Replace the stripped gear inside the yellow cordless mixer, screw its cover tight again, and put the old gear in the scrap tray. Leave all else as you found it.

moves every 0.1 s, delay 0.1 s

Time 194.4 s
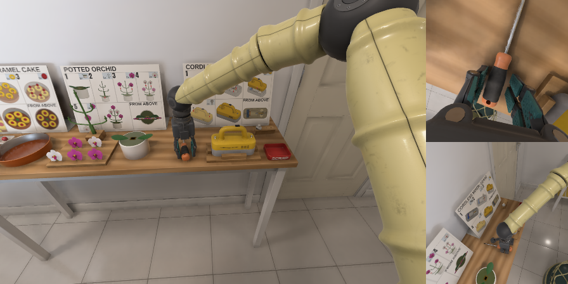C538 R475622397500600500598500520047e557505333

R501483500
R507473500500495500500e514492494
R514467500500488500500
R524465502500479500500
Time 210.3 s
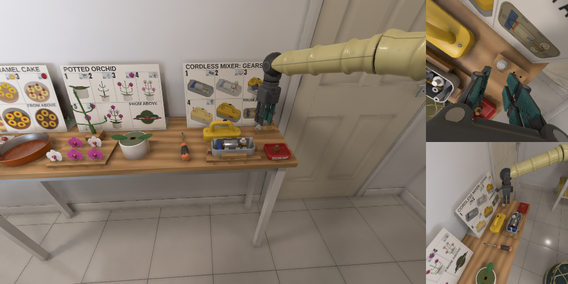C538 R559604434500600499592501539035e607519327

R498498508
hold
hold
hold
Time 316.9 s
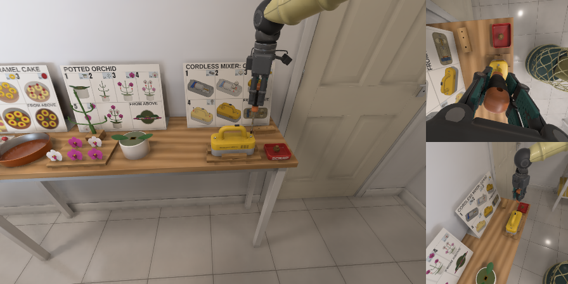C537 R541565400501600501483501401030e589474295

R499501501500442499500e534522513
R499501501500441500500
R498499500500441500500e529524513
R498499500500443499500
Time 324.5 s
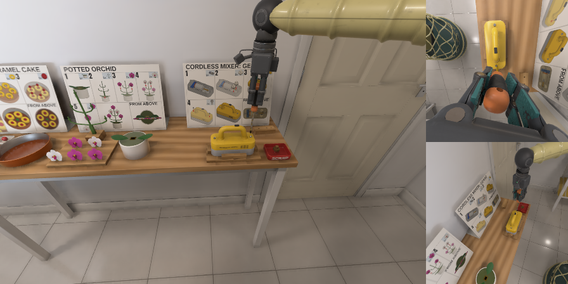C538 R540565399501600501509499600030e623510312

R501500499501446499500e508518507
R501499499501446499500
R501500499500447499500e507518507
R501500499500448499500
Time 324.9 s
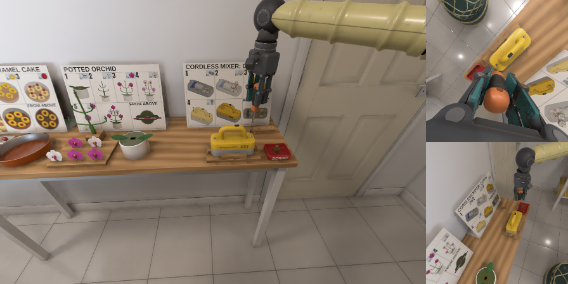C537 R540565399501600501435500576030e626518315

R501501500500448499500e505517506
R501500499500462499500
R501499499500483500500
R500499500
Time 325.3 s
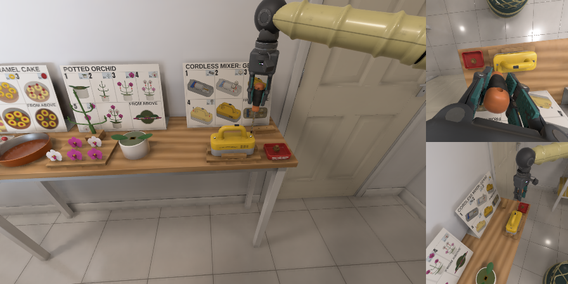C538 R541565398501600501405500531030e628522316

hold
hold
hold
R500503500500499500500
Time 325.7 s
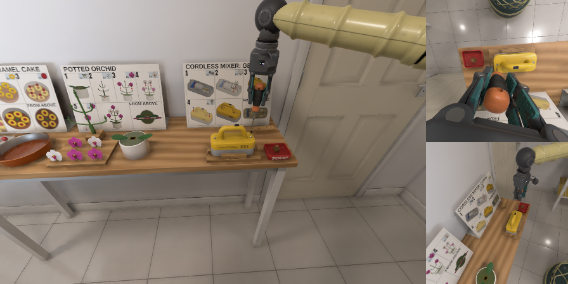C538 R541565399501600501405500531030e628522316

R501507501
R501511501
R500510500500504500500
R499506499500522500500e500499500
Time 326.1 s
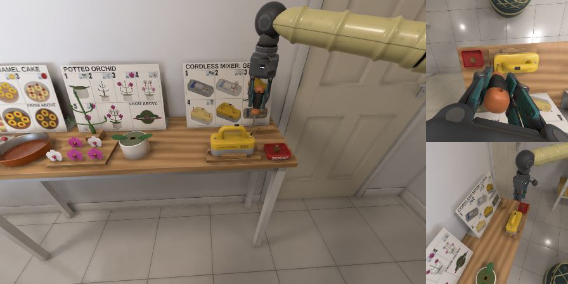C537 R541568399501600501405500532030e628523316

R498506500499541500500e498493498
R498506501499551501500e496488496
R497506500499553501500e495487495
R497506500500553501500e495486494
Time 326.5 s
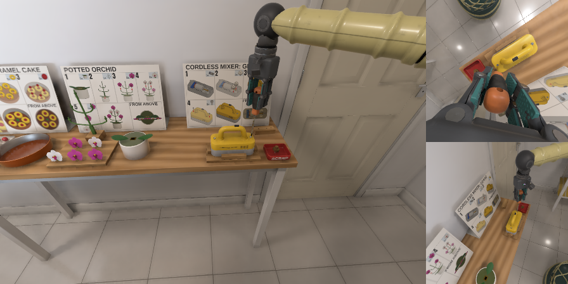C537 R541568399502600501447500585030e626518315

R497506501500554502500e495486494
R497506502500555502500e494485494
R497506503500555501500e493484494
R497506503501555501500e493484494
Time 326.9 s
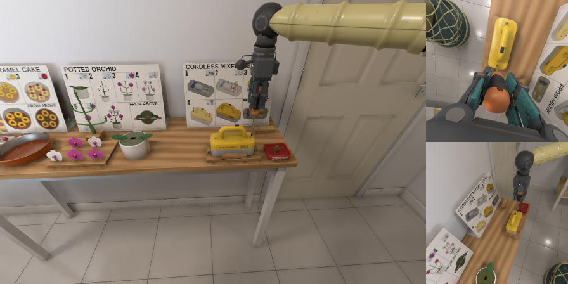C537 R540568399502600500524500597030e622511313

R499506503501555501500e493484492
R500506502501556501500e492483492
R500506502501556501500e491481491
R500506502501555501500e488480492
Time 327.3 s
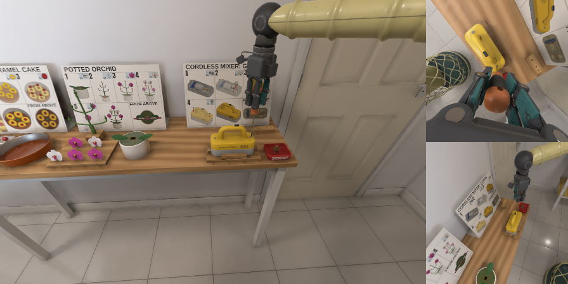C537 R540568400501600501587499549030e618503309

R500506502500556501500e487480491
R500507502500557501500e485480491
R500507501500558501500e483479491
R499505500499558501500e481479491
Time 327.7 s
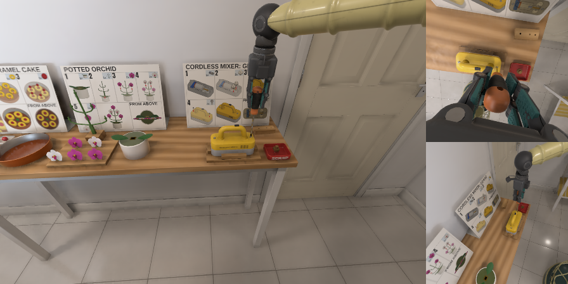C537 R541569400501600502595500468030e612493305

R499504500499558501500e479478491
R499504500499558502500e478478490
R499504500500553502500e479480490
R498504500500539502500e485486493
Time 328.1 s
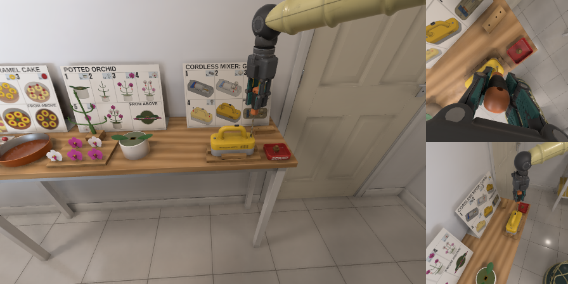C537 R541569400502600501542500409030e602484301

R499500501500498500500e501501500
hold
R501500501
hold
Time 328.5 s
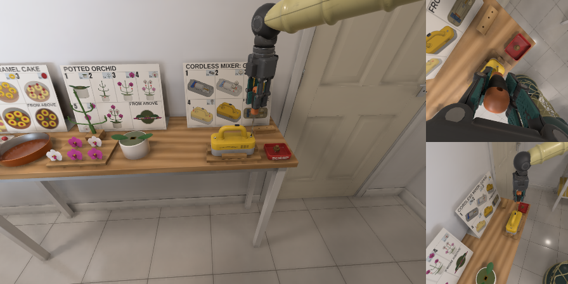C538 R541569400502600500544499410030e602484301

hold
R499500500500512500500
R500500500500523500500
R499500500501522500500e489491496
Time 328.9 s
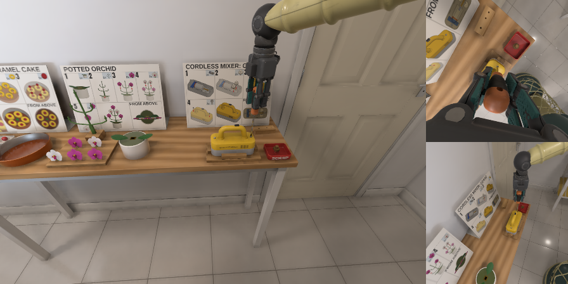C537 R541569400502600500525499403030e599482300

R499500500501515500500
hold
R500500501501504501500
hold
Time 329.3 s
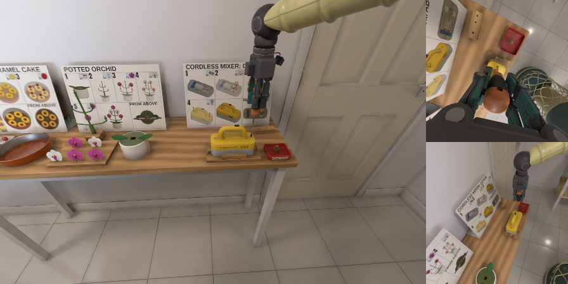C537 R541569400502600499516499401030e598481300

hold
R499500501501493500500
R499499501501487500500
R499497501501490501500
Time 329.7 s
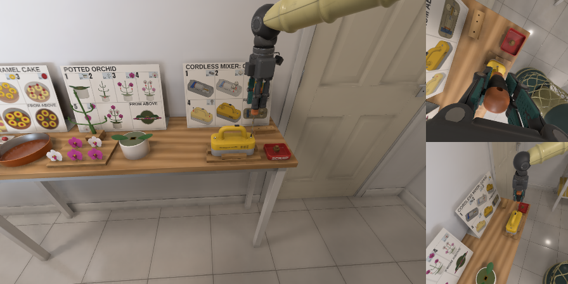C538 R541569400503600500527499404030e598481300

R500494500
R500492499
R500492499e502500498
Re502501500
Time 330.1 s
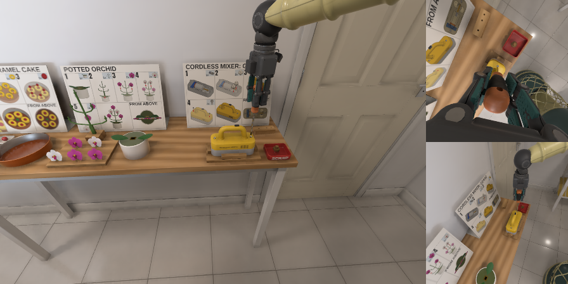C537 R541566400502600500528500404030e600481299

hold
hold
hold
R498489500500497500500
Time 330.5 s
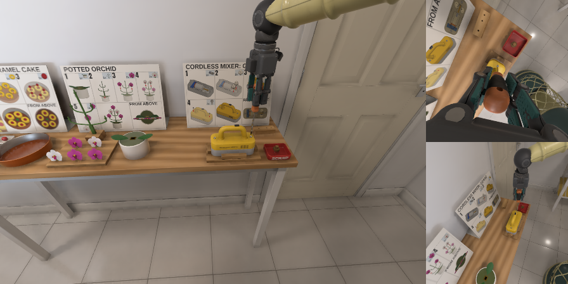C538 R541566400502600500529500404030e600481299

R496478501500494501500
R492464503500488501500e501499499
R488458505500482501500e497501503
R478473510500480500500e489505512
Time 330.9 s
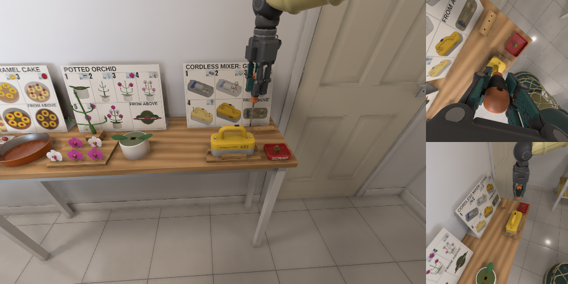C537 R538552402500600500544500410030e599481299

R467495514500480500500
R459512518500479499500
R455520520500478500500e473518531
R454522519500477500500e473521533
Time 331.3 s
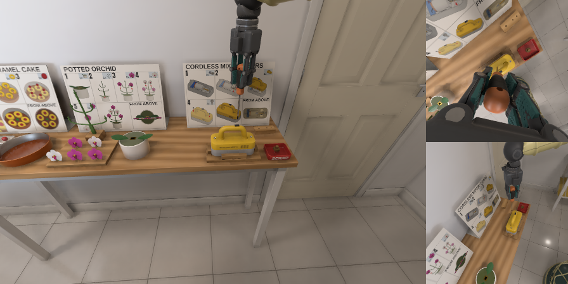C537 R522554409501600500570499429030e590486310

R455522520501477500500e472522531
R454522520501477500500e470523529
R454523519501478501500e468525529
R454523520501478501500e467525527
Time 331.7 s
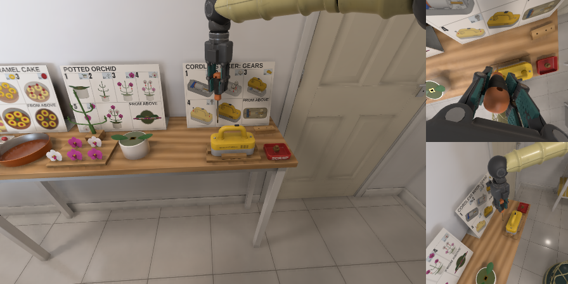C538 R501565419501600500592499460030e577496324

R455523520501477500500e464527526
R455522520501477500500e462528525
R454522519500477500500e460530523
R454522520501478500500e458531521
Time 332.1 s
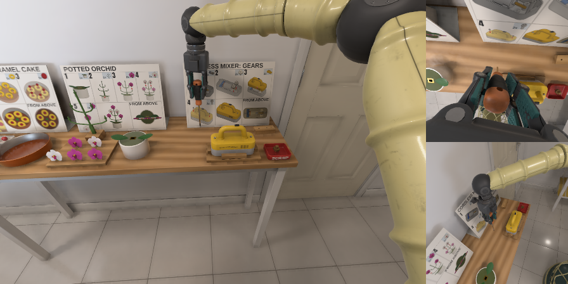C538 R481575428501600499600499493030e560509335

R455524519501478500500
R462524516501481500500
R471523513501485500500
R484518507501492501500
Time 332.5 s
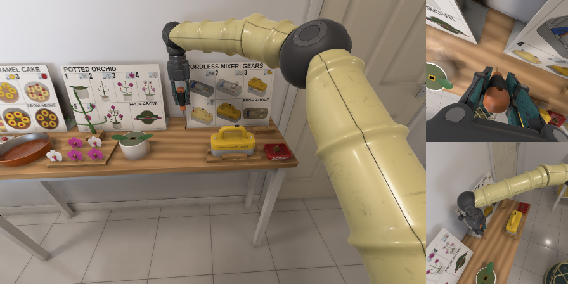C538 R468584435501600500598499517030e544522342

R495514502
R501507500
R501502500
hold
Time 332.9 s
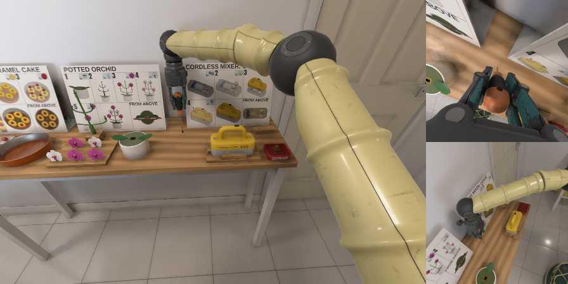C538 R466587436500600500598500519030e543524343

hold
R500500500500500500507
R500501499
R500503499
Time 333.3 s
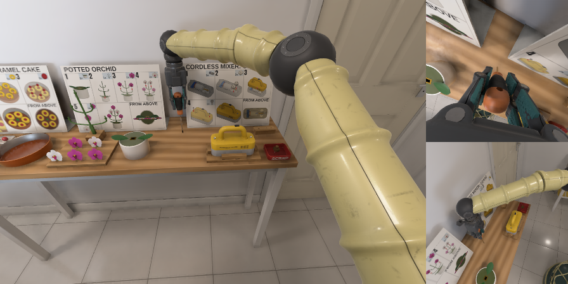C538 R466588435500600500598500519031e543524343

R500504500
R500504500
R500504500
R500500500
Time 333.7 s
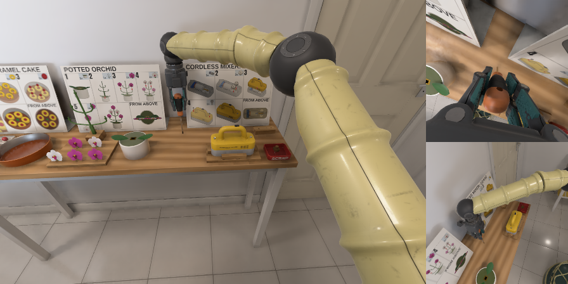C537 R466589436500600500598500519031e543524343

hold
hold
hold
hold
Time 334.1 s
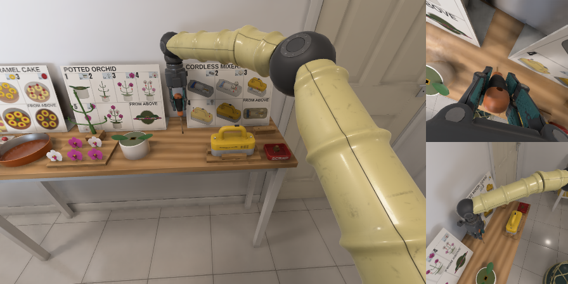C537 R467589436500600500598500519031e543524343

hold
R502501493
R503502485
R505503479
R505505477499499500500
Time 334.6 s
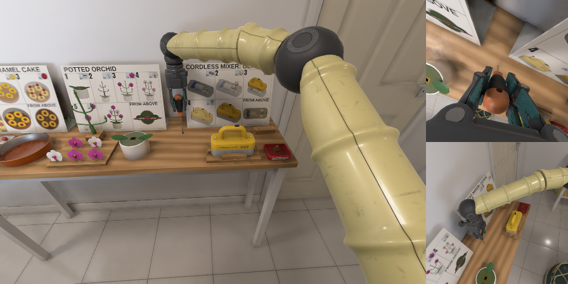C537 R467589432500600501598500519031e548520341

R506507473
R506510470e522488494
R507513469e523490495
R507516469e521491495
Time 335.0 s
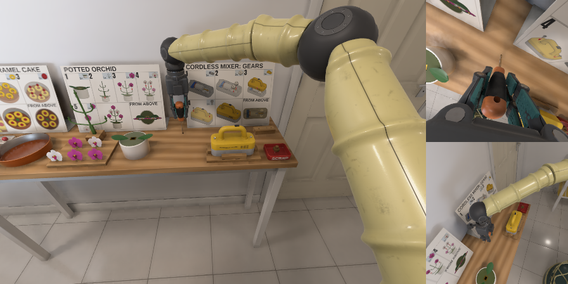C537 R470592420500600501598500520031e557513338

R507520470e518493496
R506523471e516496497
R506526474e512498498
R505528477e509501500
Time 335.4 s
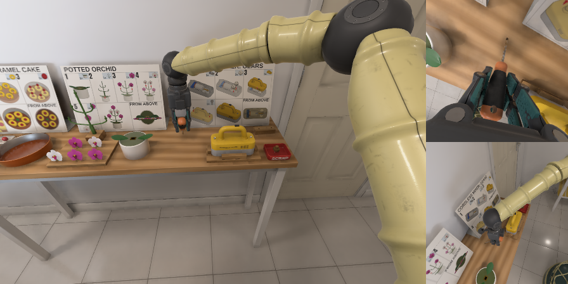C537 R472602407500600501598500520031e564511336

R504529482e507504502
R503528485e504506503
R502526489e502507504
R502524492e500507504
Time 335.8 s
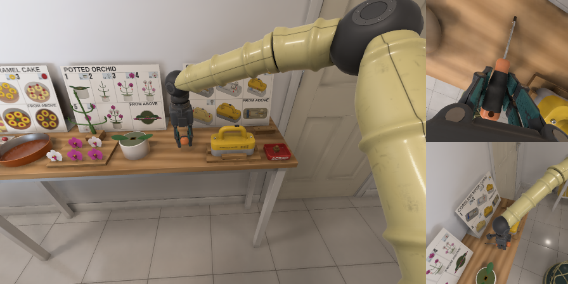C538 R474614399500600500598500520031e566512337

R501520495e499507504
R501516497500500500516e499507504
R500509498
hold
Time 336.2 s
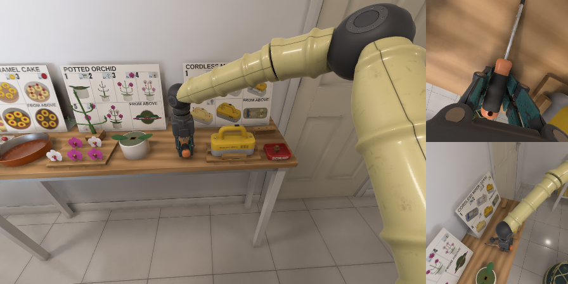C538 R474622398500600501598500520046e566515338

R500500500
hold
hold
hold
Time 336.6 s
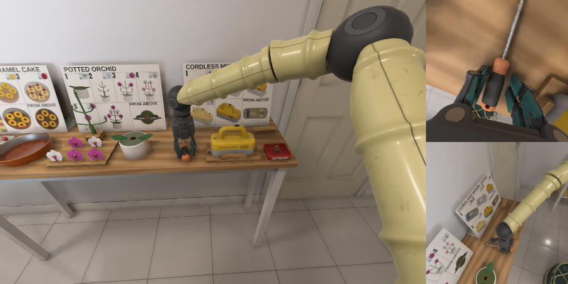C538 R474623397500600500598500520047e566515338

R500491500
R500481500
R500468499
R499460499e504485491
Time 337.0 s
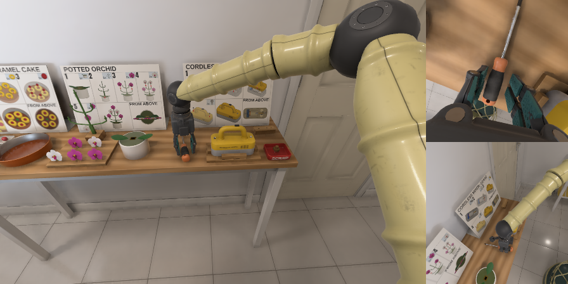C538 R474615397500600500598500520047e567511336

R500456500e505485491
R500456501e504484490
R500458500e502485490
R500461500e501486490
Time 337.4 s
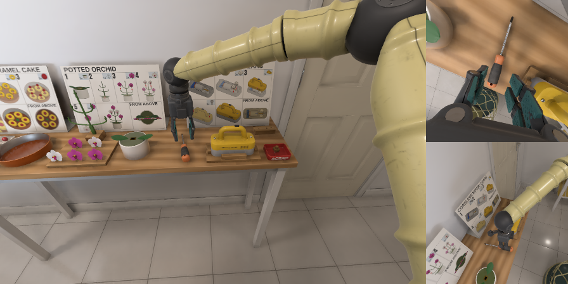C537 R474597398500600501598500520047e569504331

R500471500e500490493
R500483500e500495496
R500493500
R499497500
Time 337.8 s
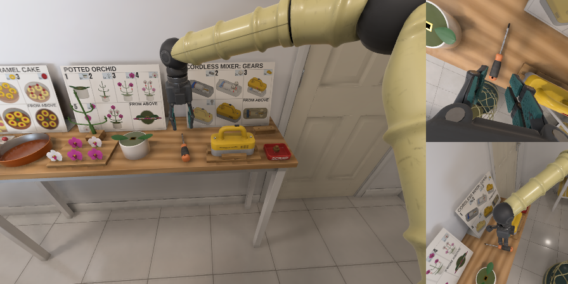C538 R474588397500600500598500520047e569501329

hold
hold
hold
hold
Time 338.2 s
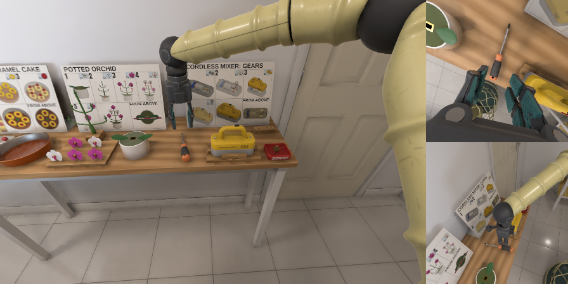C538 R474587397500600500598500520047e569501329

hold
hold
hold
hold
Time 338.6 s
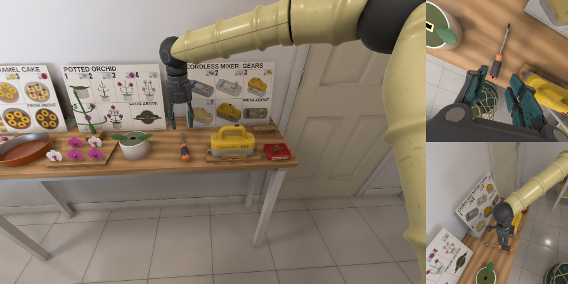C538 R474587397500600500598500520047e569501329

hold
hold
hold
hold
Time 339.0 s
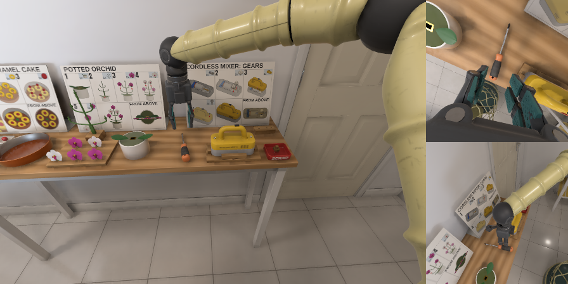C538 R474587397500600500598500520047e569501329

done
